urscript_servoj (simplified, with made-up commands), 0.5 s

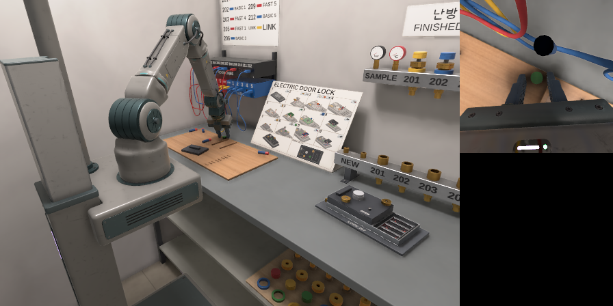R joints -30 49 0 100 4 5 -5, 595 309 27, 37 22 -90, 51 -86 0, 34. Torso joints 544. Base. Camera -220 -750 511, 57 72 -40, 77 -64 -5
servoj([-0.5196, 0.8635, 0.0022, 1.7507, 0.0716, 0.0852, -0.0850])
rq_move(175)
set_torso([0.544])
set_base([0.000, 0.000, 0.0000])

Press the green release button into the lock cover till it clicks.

servoj([-0.5194, 0.8741, 0.0019, 1.7419, 0.0711, 0.0838, -0.0851])
set_base([0.000, 0.000, 0.0001])
